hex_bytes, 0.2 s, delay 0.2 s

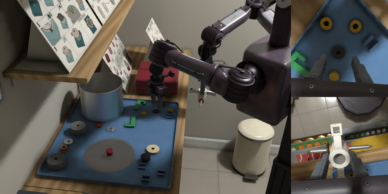R 283 875 1489, -1 100 0, -25 -1 -97, 41. L 59 957 1484, 0 100 0, 48 0 -88, 50. Base. Camera 1008, 0 52 85, 100 -1 0

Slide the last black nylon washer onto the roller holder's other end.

800800800800800800B6C80B7F58368008008008B4800800800
